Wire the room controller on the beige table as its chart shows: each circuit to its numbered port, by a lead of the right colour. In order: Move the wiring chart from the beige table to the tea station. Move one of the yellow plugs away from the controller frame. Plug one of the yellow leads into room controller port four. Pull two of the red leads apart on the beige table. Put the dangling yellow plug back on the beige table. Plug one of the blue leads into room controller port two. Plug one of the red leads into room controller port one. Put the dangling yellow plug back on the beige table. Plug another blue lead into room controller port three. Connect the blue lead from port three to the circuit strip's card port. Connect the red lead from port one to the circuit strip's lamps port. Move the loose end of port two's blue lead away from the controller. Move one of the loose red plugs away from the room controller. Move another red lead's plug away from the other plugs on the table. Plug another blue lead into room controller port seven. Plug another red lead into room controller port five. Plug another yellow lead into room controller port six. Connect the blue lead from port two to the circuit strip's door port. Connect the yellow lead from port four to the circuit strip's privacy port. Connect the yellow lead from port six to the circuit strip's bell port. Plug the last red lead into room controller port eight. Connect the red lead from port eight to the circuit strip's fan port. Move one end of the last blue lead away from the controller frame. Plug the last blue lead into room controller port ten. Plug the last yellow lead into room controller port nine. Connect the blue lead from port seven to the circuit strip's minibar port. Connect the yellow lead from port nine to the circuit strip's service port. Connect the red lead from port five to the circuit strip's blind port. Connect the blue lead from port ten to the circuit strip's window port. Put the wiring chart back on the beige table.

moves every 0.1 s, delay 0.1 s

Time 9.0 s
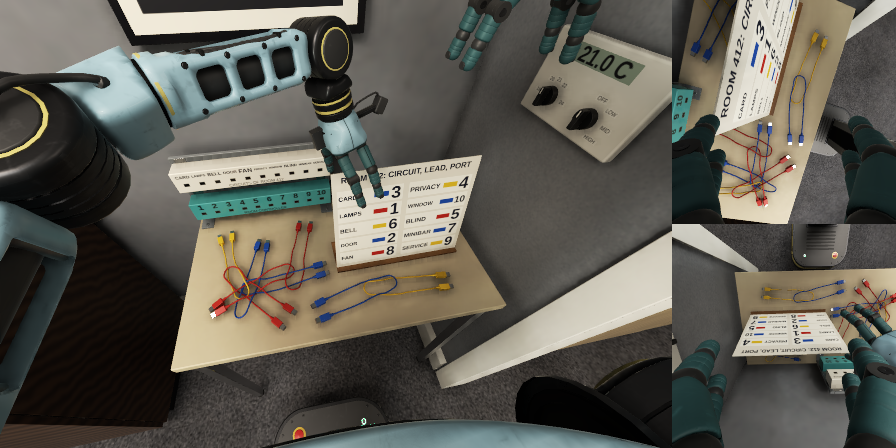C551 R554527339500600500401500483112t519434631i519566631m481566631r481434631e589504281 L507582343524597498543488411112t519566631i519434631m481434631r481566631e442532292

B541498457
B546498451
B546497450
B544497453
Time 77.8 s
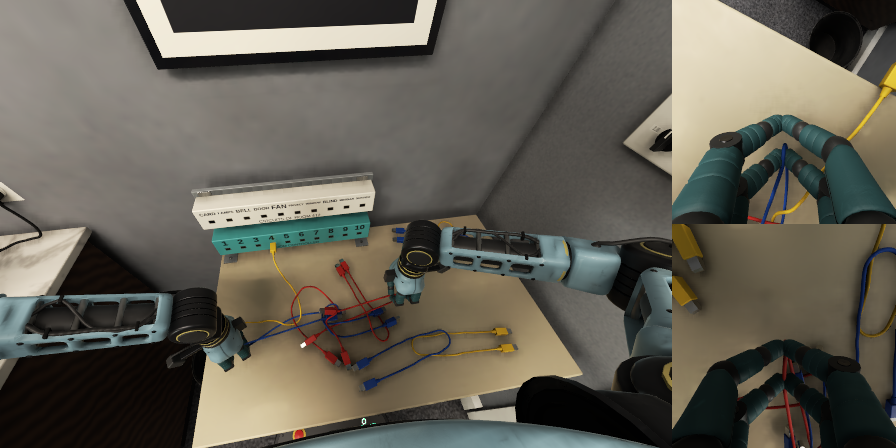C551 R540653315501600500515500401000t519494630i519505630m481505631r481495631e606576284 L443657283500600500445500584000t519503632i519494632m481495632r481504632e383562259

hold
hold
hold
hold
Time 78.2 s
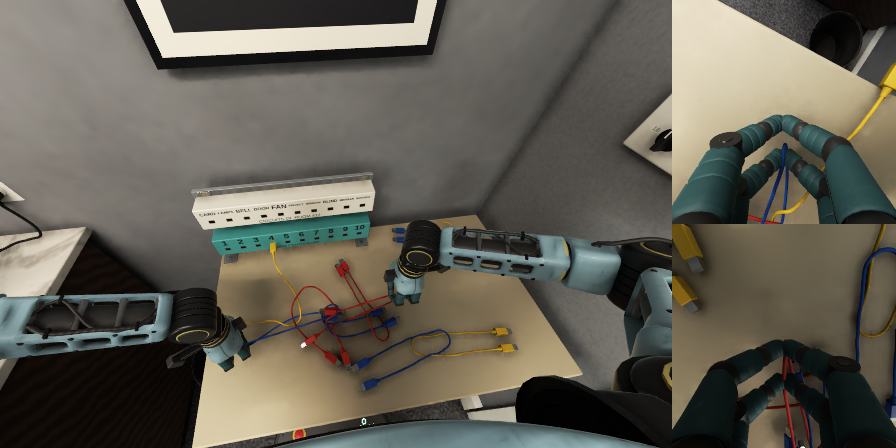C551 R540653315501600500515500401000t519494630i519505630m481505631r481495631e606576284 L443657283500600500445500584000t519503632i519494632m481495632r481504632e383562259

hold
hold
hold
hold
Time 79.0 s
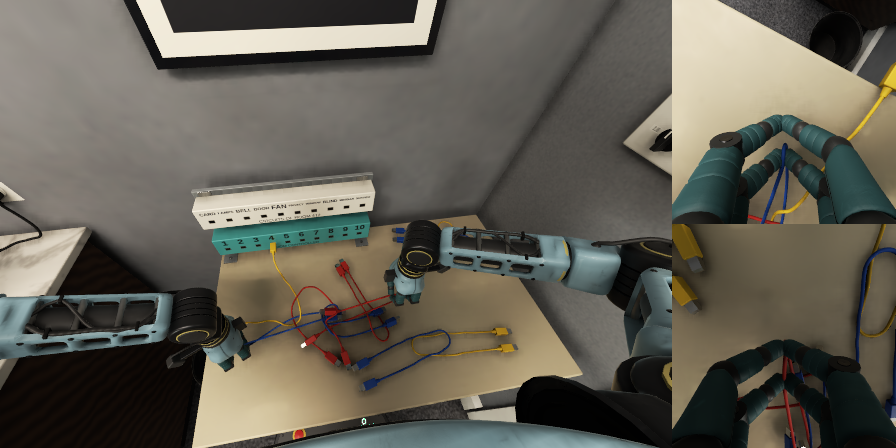C551 R540653315501600500515500401000t519494630i519505630m481505631r481495631e606576284 L443657283500600500445500584000t519503632i519494632m481495632r481504632e383562259

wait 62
R502500500
R504500500
R506500501
R507500501
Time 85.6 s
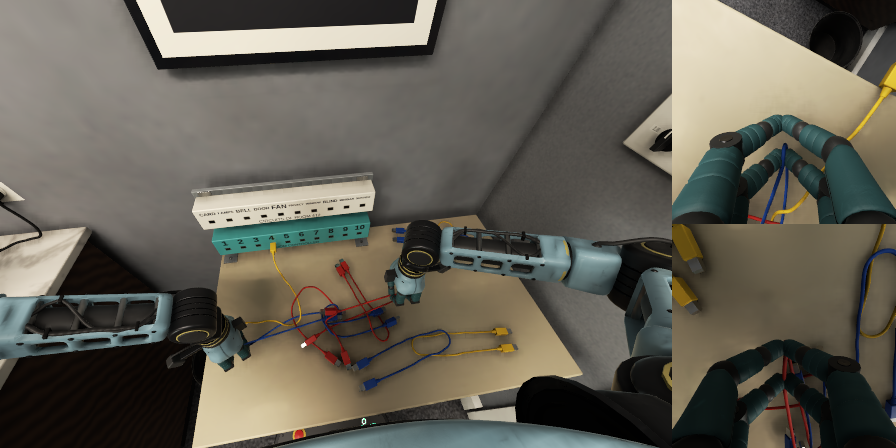C551 R540653315501600500515500401000t519494630i519505630m481505631r481495631e607576284 L443657283500600500445500584000t519503632i519494632m481495632r481504632e383562259

R508499501
R509499501
R509499501
R509500501
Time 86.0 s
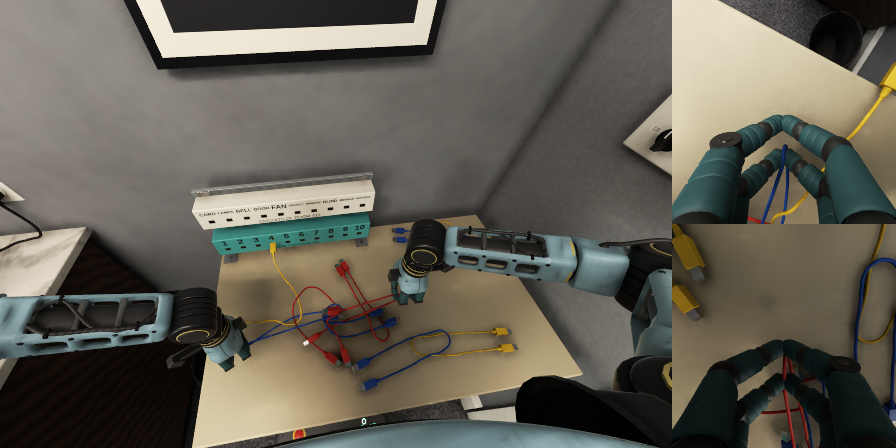C551 R543653315500600500516500401000t519494630i519505630m481505631r481495631e608575283 L443657283500600500445500584000t519503632i519494632m481495632r481504632e383562259

R510500501
R510500501
R510499502
R510499502
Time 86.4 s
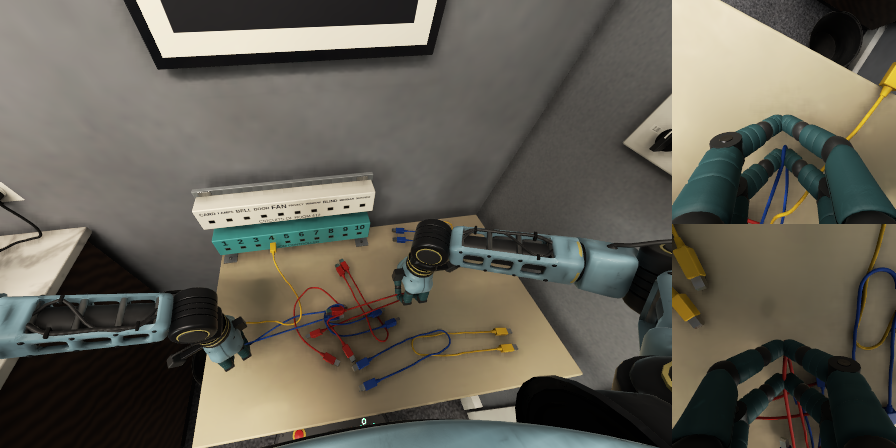C551 R545653316500600500516500401000t519494630i519505630m481505631r481495631e609574282 L443657283500600500445500584000t519503632i519494632m481495632r481504632e383562259

R510499502
R510499502
R510499501
R510499501
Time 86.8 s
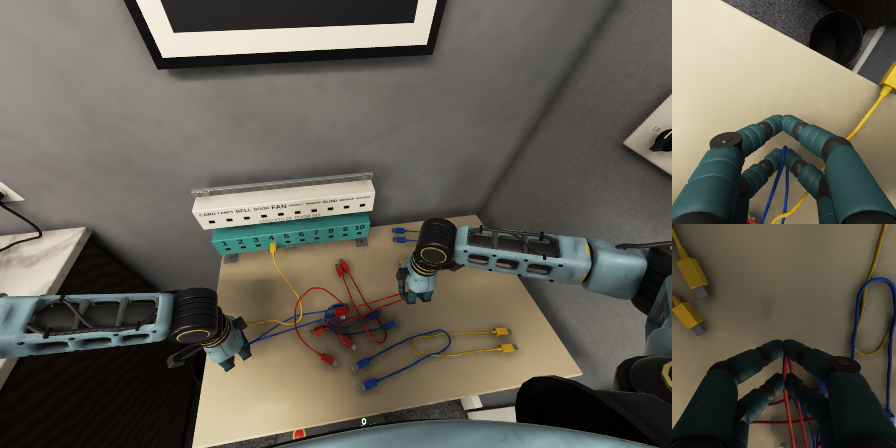C551 R547652316500600500516500401000t519494630i519505630m481505631r481495631e610573280 L443657283500600500445500584000t519503632i519494632m481495632r481504632e383562259

R511499502501501499500
R511499502
R511500502
R511500502
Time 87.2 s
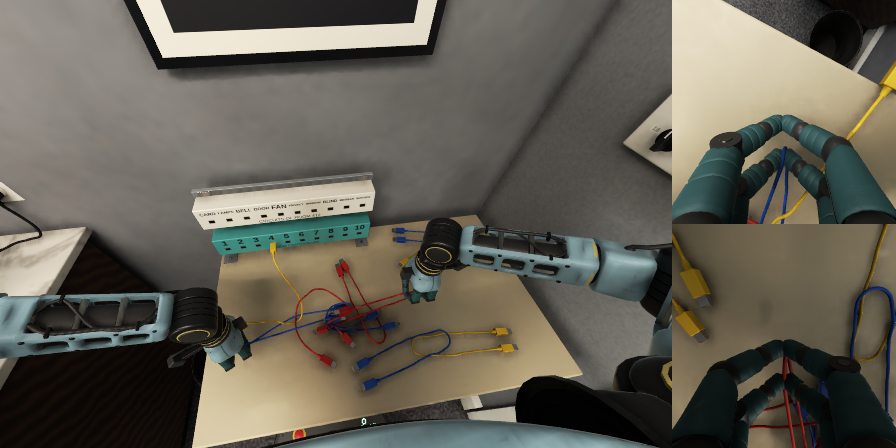C551 R550652316500600501515500401000t518494630i519505630m481505631r481495631e612572279 L443657284500600500445500584000t519503632i519494632m481495632r481504632e383562259

R511499502
R512499502
R499500499500500500500 L500500499500500500500
hold
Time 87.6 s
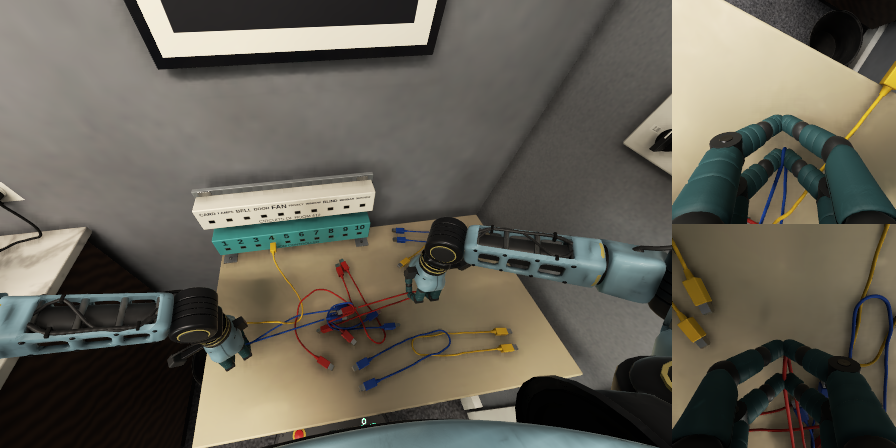C551 R551652316500600500515500401000t518494630i519505630m481505631r481495631e613571278 L444657284500600500445500584000t519503632i519494632m481494632r481504632e383562260

R497500500
hold
hold
hold
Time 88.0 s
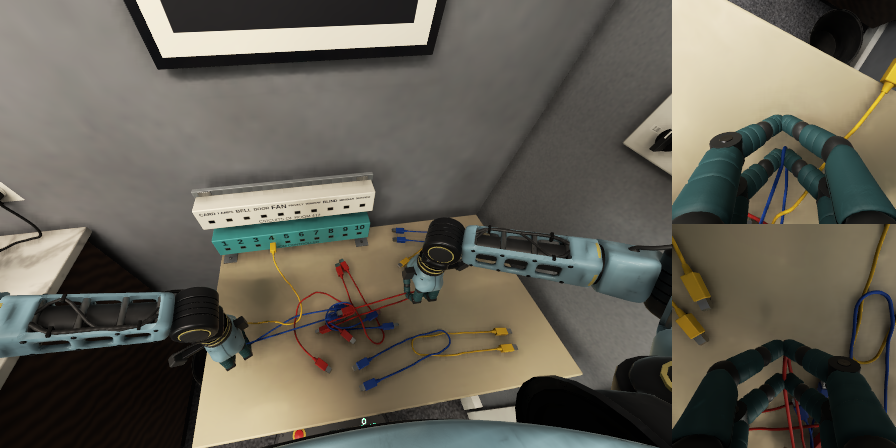C551 R550652316500600500516500401000t518494630i519505630m481505631r481495631e612572279 L444657284500600500446500584000t519503632i519494632m481494632r481504632e383562260

hold
hold
hold
hold
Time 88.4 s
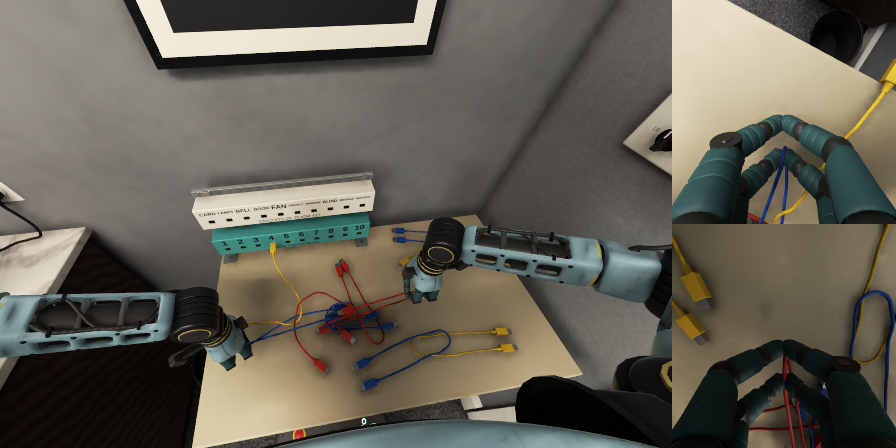C551 R550652316500600500516500401000t518494630i519505630m481505631r481495631e612572279 L444657284500600500446500584000t519503632i519494632m481494632r481504632e383562260

hold
hold
hold
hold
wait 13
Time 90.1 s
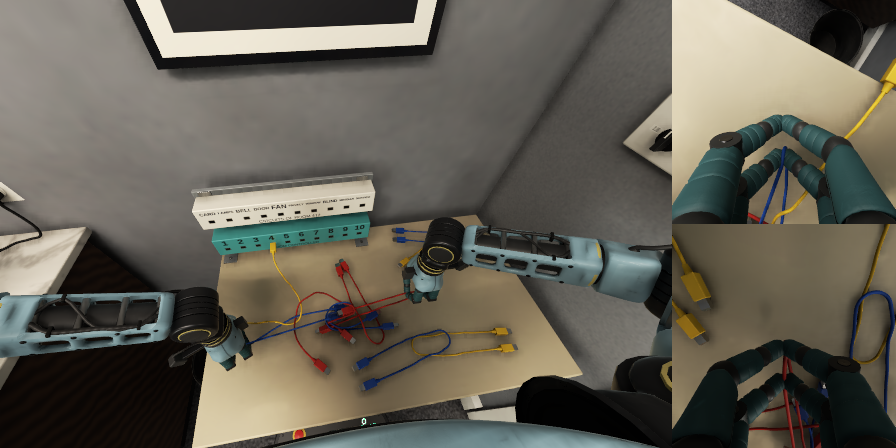C551 R550652316500600500516500401000t518494630i519505630m481505631r481495631e612572279 L444657284500600500446500584000t519503632i519494632m481494632r481504632e383562260

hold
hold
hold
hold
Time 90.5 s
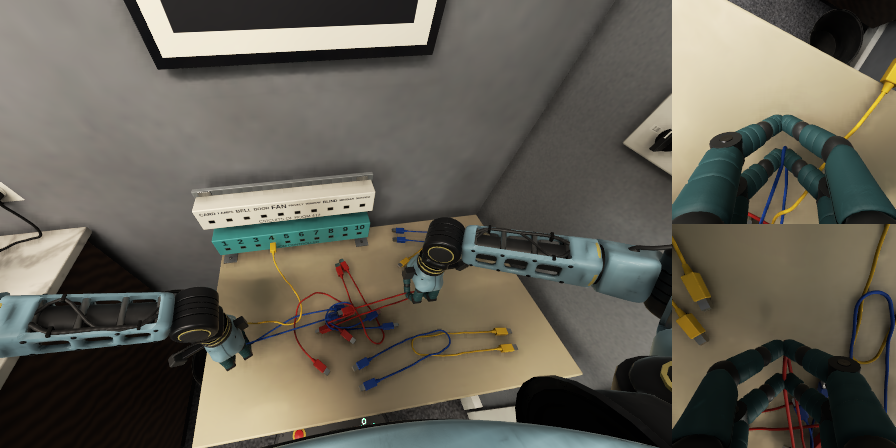C551 R550652316500600500516500401000t518494630i519505630m481505631r481495631e612572279 L444657284500600500446500584000t519503632i519494632m481494632r481504632e383562260

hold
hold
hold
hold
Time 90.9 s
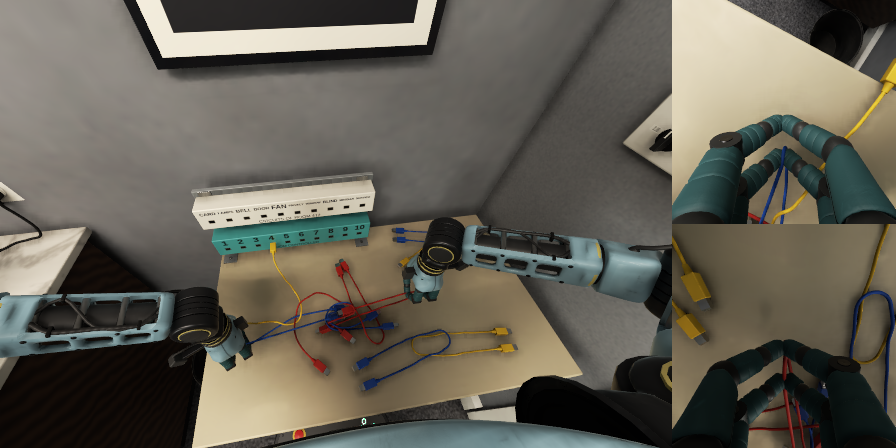C551 R550652316500600500516500401000t518494630i519505630m481505631r481495631e612572279 L444657284500600500446500584000t519503632i519494632m481494632r481504632e383562260

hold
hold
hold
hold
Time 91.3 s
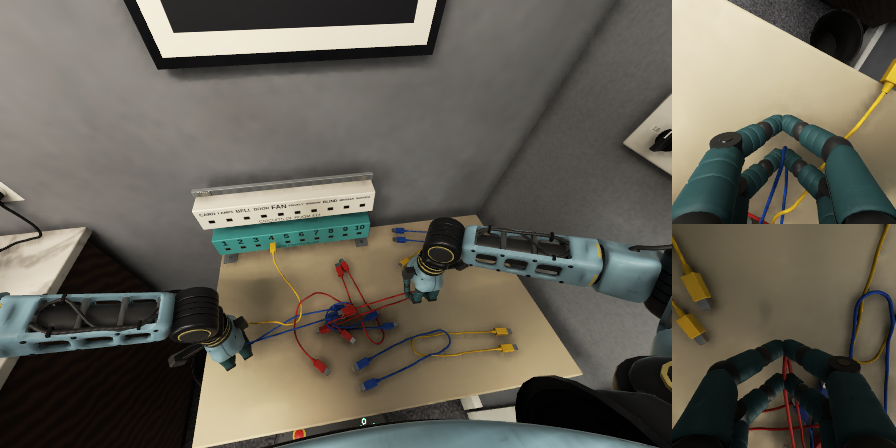C551 R550652316500600500516500401000t518494630i519505630m481505631r481495631e612572279 L444657284500600500446500584000t519503632i519494632m481494632r481504632e383562260

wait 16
R502500501500501499500
hold
hold
R503499500
hold
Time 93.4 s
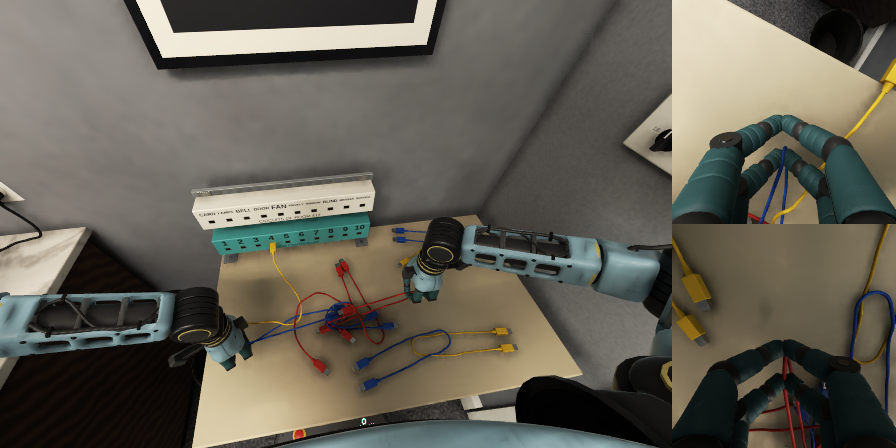C551 R550652317501600500515500401000t518494630i519505630m481505631r481495631e612572279 L444657284500600500446500584000t519503632i519494632m481494632r481504632e383562260

hold
hold
hold
R503500501
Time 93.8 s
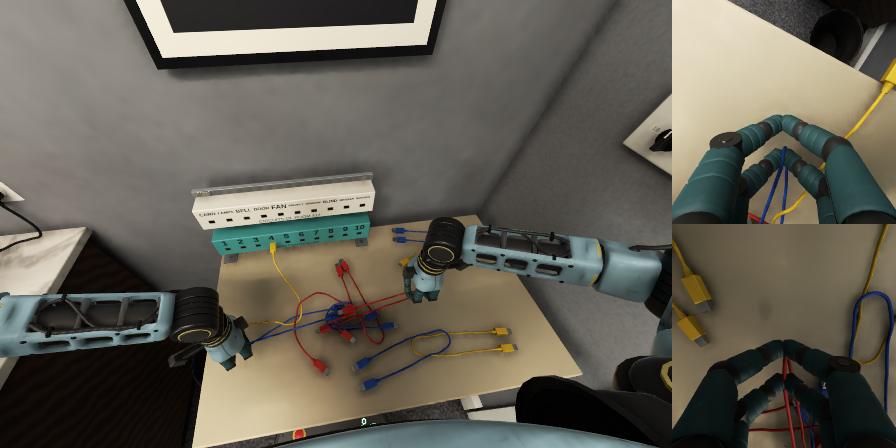C551 R550652316500600500515500401000t518494630i519505630m481505631r481495631e612572279 L444657284500600500446500584000t519503632i519494632m481494632r481504632e383562260

hold
hold
hold
hold
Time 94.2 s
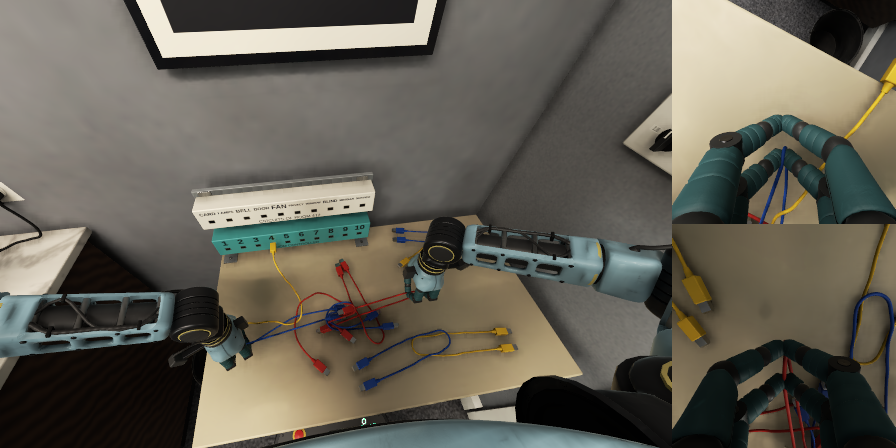C551 R551652317500600500515500401000t518494630i519505630m481505631r481495631e612572279 L444657284500600500446500584000t519503632i519494632m481494632r481504632e383562260

R503500500
hold
hold
hold
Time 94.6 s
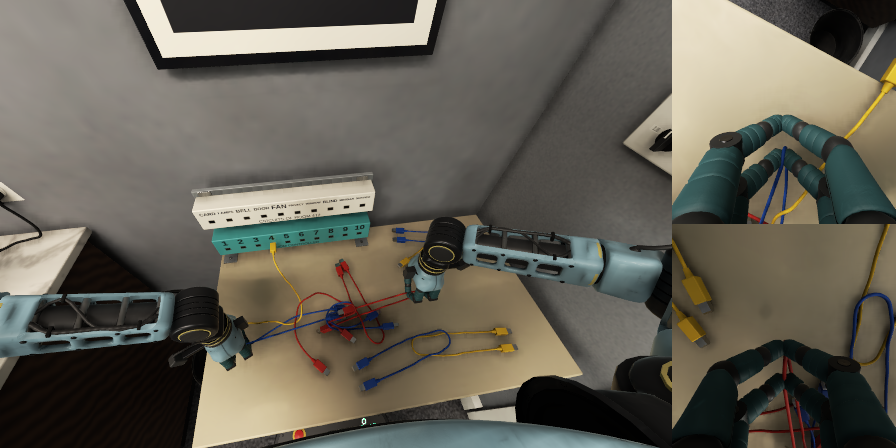C551 R551652317500600500515500401000t518494630i519505630m481505631r481495631e612572279 L444657284500600500446500584000t519503632i519494632m481494632r481504632e383562260

hold
hold
R503500501
hold
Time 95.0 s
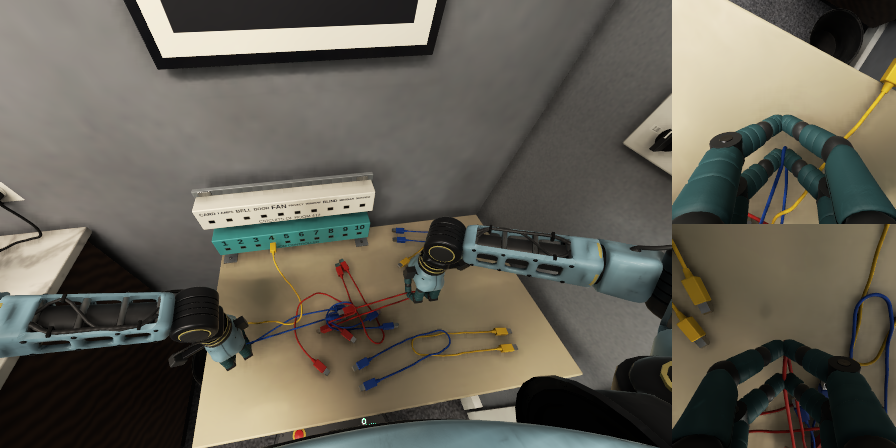C551 R551652317500600500515500401000t518494630i519505630m481505631r481495631e612572279 L444657284500600500446500584000t519503632i519494632m481494632r481504632e383562260

hold
R503499500
hold
hold
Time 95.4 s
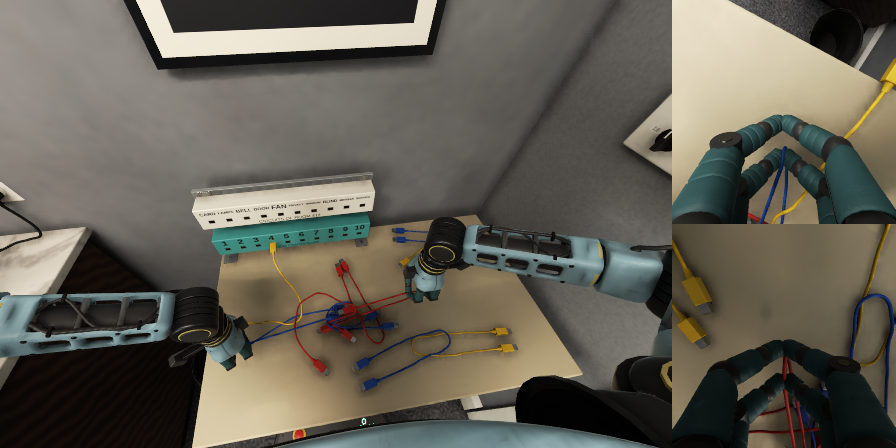C551 R551652317500600500515500401000t518494630i519505630m481505631r481495631e612572278 L444657284500600500446500584000t519503632i519494632m481494632r481504632e383562260

hold
hold
hold
R503500501
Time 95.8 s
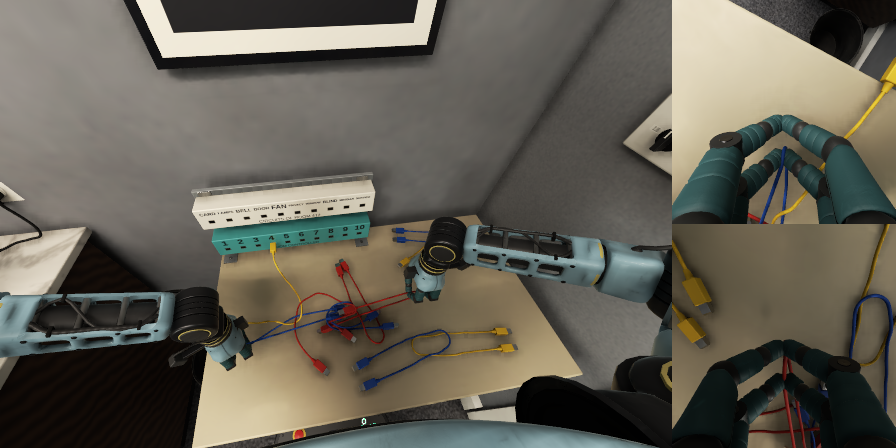C551 R551652317500600500515500401000t518494630i519505630m481505631r481495631e612572278 L444657284500600500446500584000t519503632i519494632m481494632r481504632e383562260

hold
hold
hold
hold
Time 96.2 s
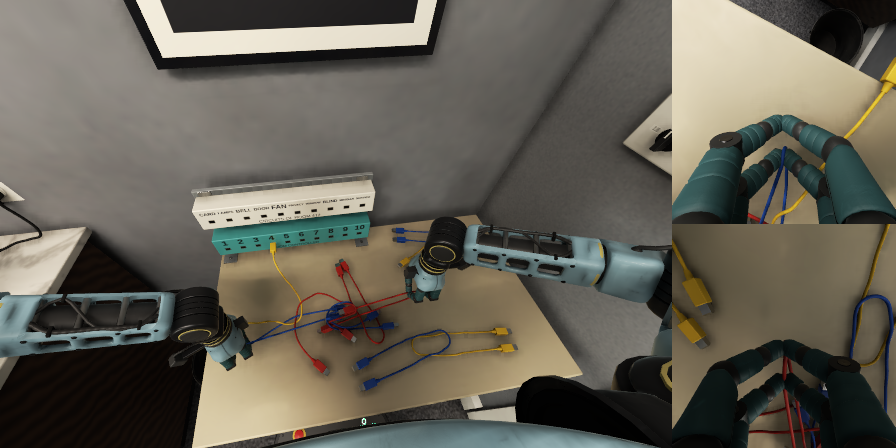C551 R551652317500600500515500401000t518494630i519505630m481505631r481495631e612572278 L444657284500600500446500584000t519503632i519494632m481494632r481504632e383562260

hold
hold
hold
hold
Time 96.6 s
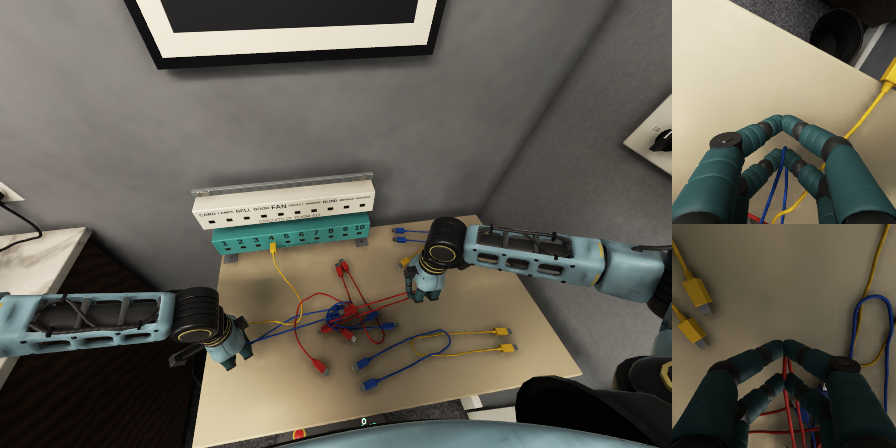C551 R551652317500600500515500401000t518494630i519505630m481505631r481495631e612572278 L444657284500600500446500584000t519503632i519494632m481494632r481504632e383562260

hold
hold
hold
L500499499
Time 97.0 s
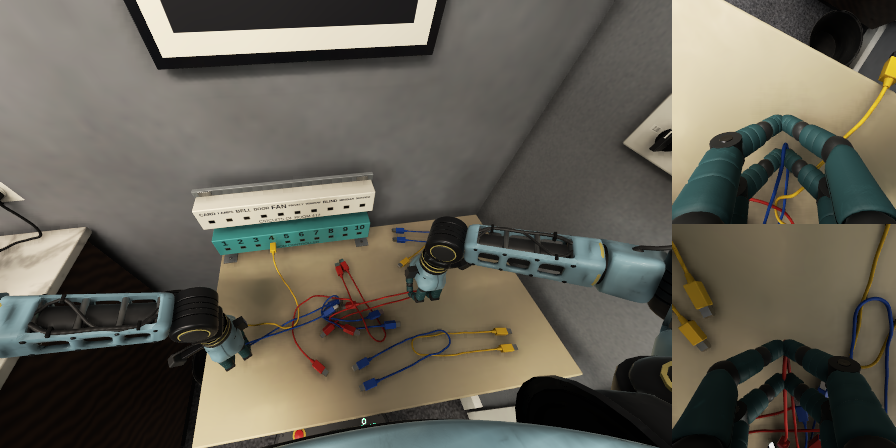C551 R552652317501600500515500401000t518494630i519505630m481505631r481495631e612571278 L443657284500600500445500584000t519503632i519494632m481494632r481504632e383562259

hold
hold
hold
hold
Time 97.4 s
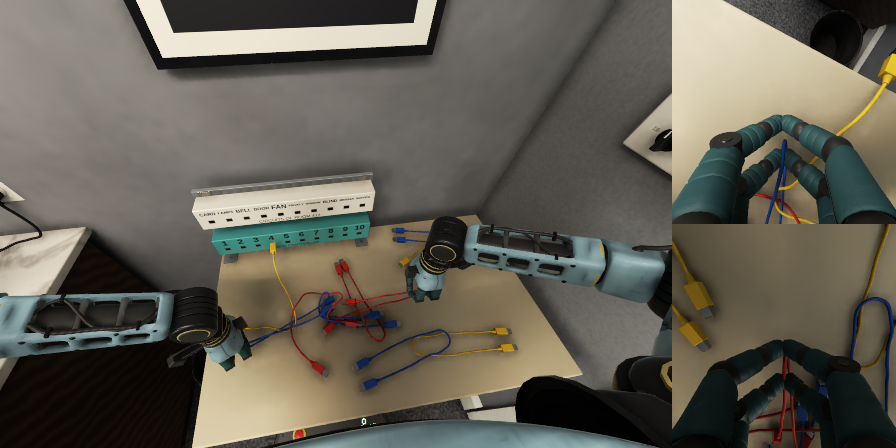C551 R552652317501600500515500401000t518494630i519505630m481505631r481495631e612571278 L443657284500600500445500584000t519503632i519494632m481494632r481504632e383562259

hold
hold
hold
hold
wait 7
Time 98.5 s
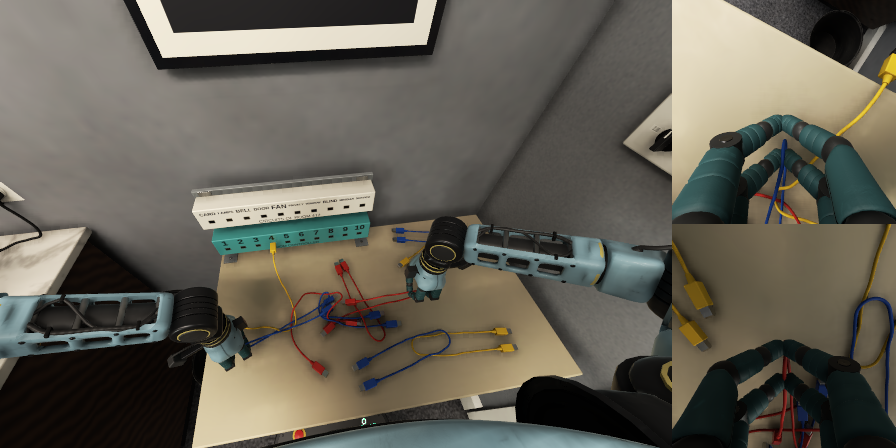C551 R552652317501600500515500401000t518494630i519505630m481505631r481495631e612571278 L443657284500600500445500584000t519503632i519494632m481494632r481504632e383562259

R502499499
R504499499
R506499500
R507500500
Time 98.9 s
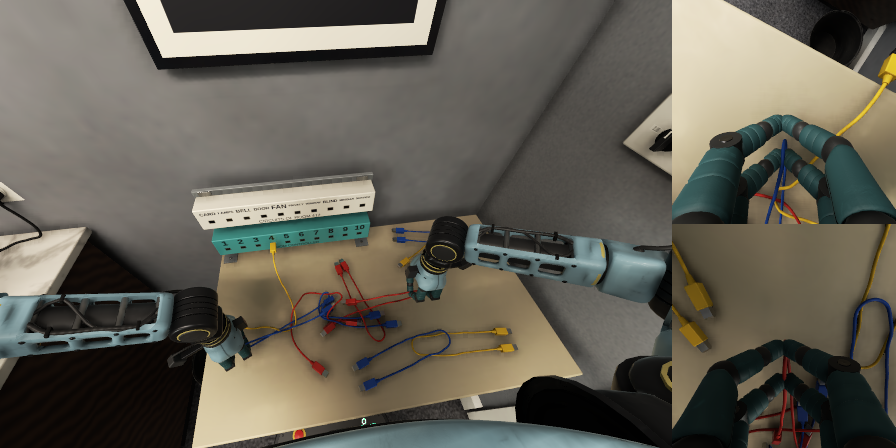C551 R553652317501600500515500401000t518494630i519505630m481505631r481495631e613571278 L443657284500600500445500584000t519503632i519494632m481494632r481504632e383562259

R508500501
R508500500
R507499500
R506499500
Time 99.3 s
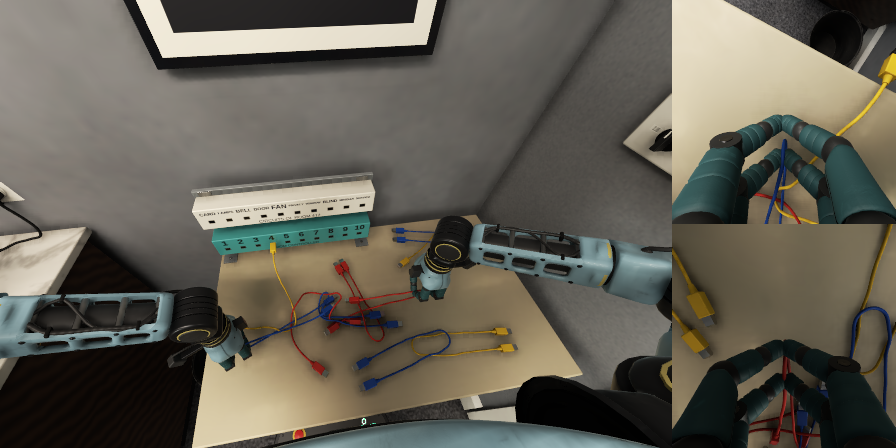C551 R555652318501600500515500401000t518494630i519505630m481505631r481495631e614570277 L443657284500600500445500584000t519503632i519494632m481494632r481504632e383562259

R505499500
R505500500
R505500499
R505500499
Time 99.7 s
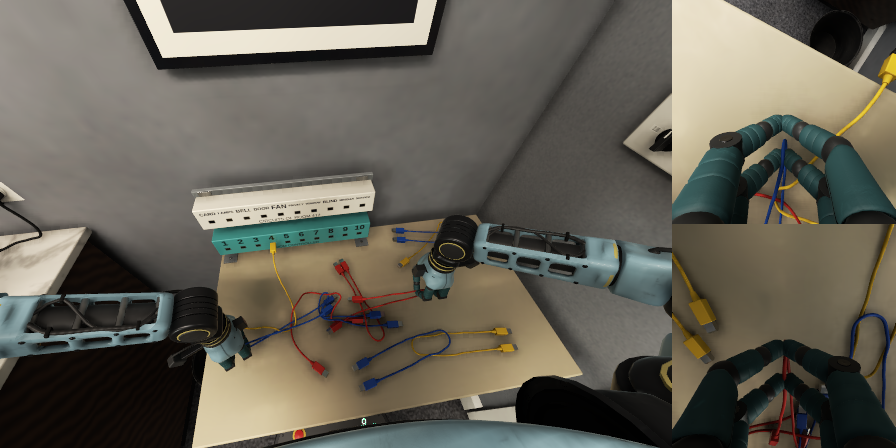C551 R557652318501600500515500401000t518494630i519505630m481505631r481495631e615569276 L443657284500600500445500584000t519503632i519494632m481494632r481504632e383562259

R505499500
R504499500
R504499500
R504500500
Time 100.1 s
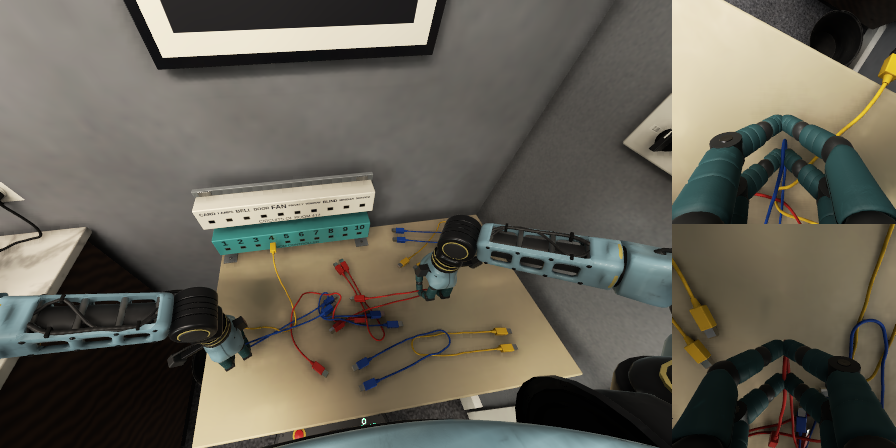C551 R559652318501600500515500401000t518494630i519505630m481505631r481495631e615569275 L443657284500600500445500584000t519503632i519494632m481494632r481504632e383562259

R505500500
R505499500
R505499500
R505499500
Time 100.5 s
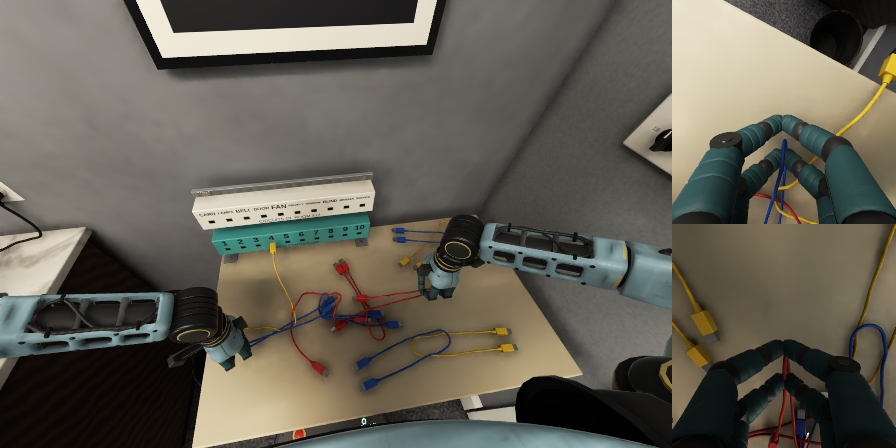C551 R560652318501600500515500401000t518494630i519505630m481505631r481495631e616568274 L443657284500600500445500584000t519503632i519494632m481494632r481504632e383562259

R505500499
R505499499
R505499499
R504499500
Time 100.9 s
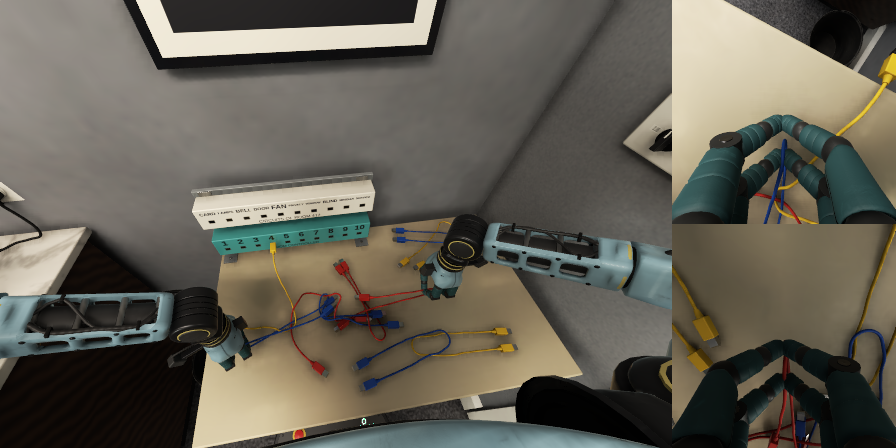C551 R562652318501600500515500401000t518494630i519505630m481505631r481495631e616568273 L443657284500600500445500584000t519503632i519494632m481494632r481504632e383562259

R504500500
R505500500
R505499500
R505499500
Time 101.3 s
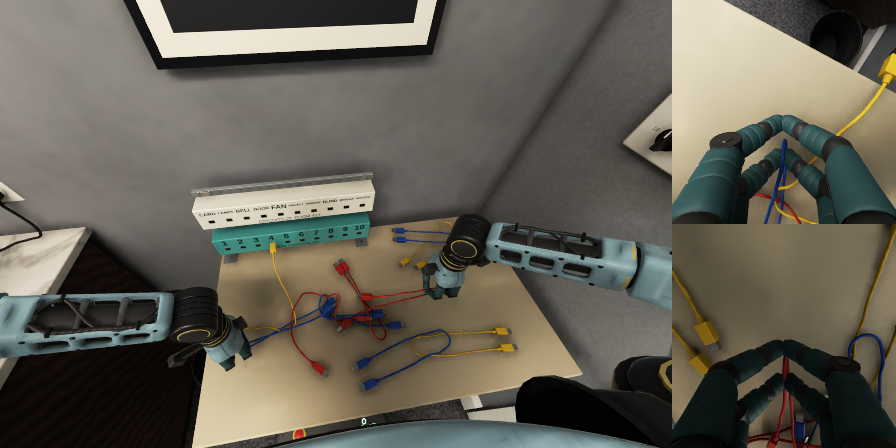C551 R564653319501600500515500401000t518494630i519505630m481505631r481495631e617567273 L443657284500600500445500584000t519503632i519494632m481494632r481504632e383562259

hold
hold
hold
hold
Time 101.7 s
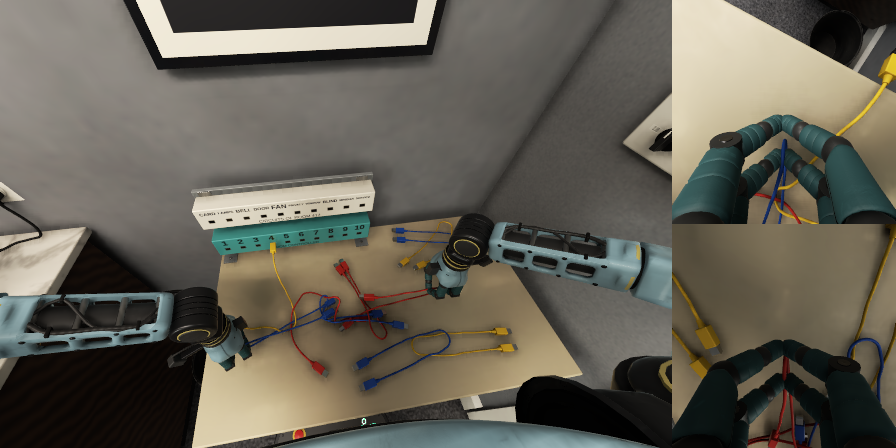C551 R565652319501600500515500401000t518494630i519505630m481505631r481495631e617567273 L443657284500600500445500584000t519503632i519494632m481494632r481504632e383562259

hold
hold
hold
hold
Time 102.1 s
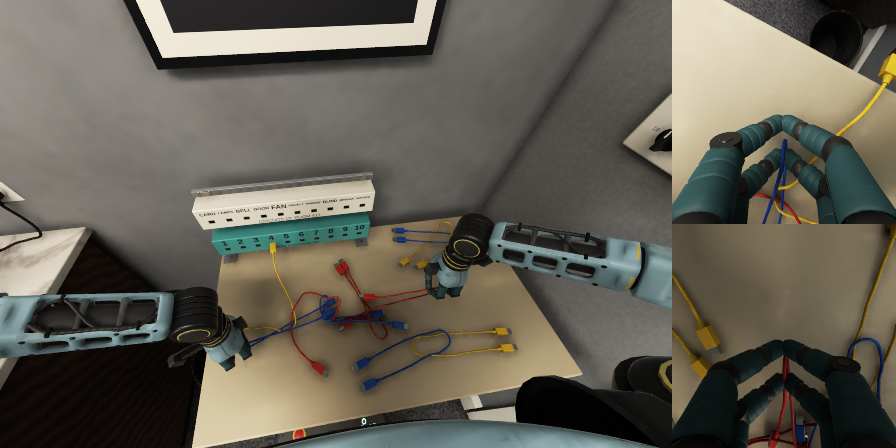C551 R565652319501600500515500401000t518494630i519505630m481505631r481495631e617567273 L443657284500600500445500584000t519503632i519494632m481494632r481504632e383562259

hold
hold
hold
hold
